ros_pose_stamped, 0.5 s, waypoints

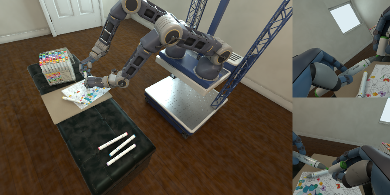R 798 -322 130, 40 57 -71, 91 -32 25, 0, tips 10 33 103, 22 51 106, 5 40 102, -8 36 47. L 829 -226 131, 35 -55 -76, -79 27 -55, 3, tips 13 -29 104, 13 -50 105, 6 -38 53, -9 -36 47. Camera 1004 397 717, -49 -46 -74, -75 65 10
right_pose: {position: {x: 0.7979, y: -0.3221, z: 0.1300}, orientation: {x: -0.728, y: -0.572, z: -0.363, w: 0.110}}
right_gripper: {position: 0.0000}
right_thumb: {thumb_x: 0.0100, thumb_y: 0.0335, thumb_z: 0.1028}
right_index: {index_x: 0.0223, index_y: 0.0514, index_z: 0.1059}
right_middle: {middle_x: 0.0053, middle_y: 0.0400, middle_z: 0.1016}
right_ring: {ring_x: -0.0083, ring_y: 0.0362, ring_z: 0.0471}
left_pose: {position: {x: 0.8290, y: -0.2262, z: 0.1309}, orientation: {x: -0.497, y: 0.796, z: -0.346, w: 0.003}}
left_gripper: {position: 0.0027}
left_thumb: {thumb_x: 0.0131, thumb_y: -0.0286, thumb_z: 0.1040}
left_index: {index_x: 0.0132, index_y: -0.0498, index_z: 0.1051}
left_middle: {middle_x: 0.0057, middle_y: -0.0381, middle_z: 0.0528}
left_ring: {ring_x: -0.0087, ring_y: -0.0359, ring_z: 0.0474}

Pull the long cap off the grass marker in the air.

right_pose: {position: {x: 0.8236, y: -0.3448, z: 0.1626}, orientation: {x: -0.750, y: -0.546, z: -0.355, w: 0.117}}
right_thumb: {thumb_x: 0.0172, thumb_y: 0.0467, thumb_z: 0.0976}
right_index: {index_x: 0.0173, index_y: 0.0354, index_z: 0.0989}
right_middle: {middle_x: 0.0040, middle_y: 0.0370, middle_z: 0.0996}
right_ring: {ring_x: -0.0083, ring_y: 0.0355, ring_z: 0.0468}
left_pose: {position: {x: 0.8293, y: -0.2401, z: 0.1183}, orientation: {x: -0.522, y: 0.792, z: -0.316, w: -0.025}}
left_gripper: {position: 0.0000}
left_thumb: {thumb_x: 0.0166, thumb_y: -0.0555, thumb_z: 0.0912}
left_index: {index_x: 0.0182, index_y: -0.0236, index_z: 0.0917}
left_ring: {ring_x: -0.0087, ring_y: -0.0359, ring_z: 0.0473}
